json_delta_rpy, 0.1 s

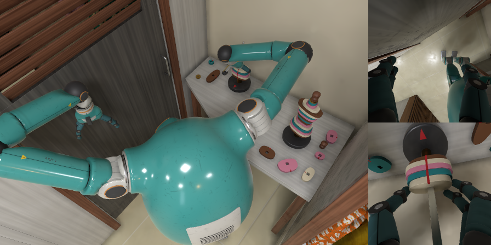R 472 -450 139, 29 -54 -79, 92 38 8, 73, tips 0 -47 145, 12 50 146, -12 36 147. L 278 282 285, 7 7 -100, -8 -99 -8, 126, tips 0 75 145, 12 -74 147, -12 -74 147. Base. Camera -387 74 1113, 55 -11 -82, -34 -93 -10

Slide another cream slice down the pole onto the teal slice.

{"right": {"position": {"x": -1.7, "y": 2.0, "z": 3.2}, "rotation": {"roll": 0.3, "pitch": -0.1, "yaw": -0.8}, "grip": 0.62, "thumb": {"thumb_x": 0.0, "thumb_y": -1.9, "thumb_z": 0.0}, "index": {"index_x": 0.0, "index_y": 1.7, "index_z": 0.0}, "middle": {"middle_x": 0.0, "middle_y": 1.3, "middle_z": 0.4}}}
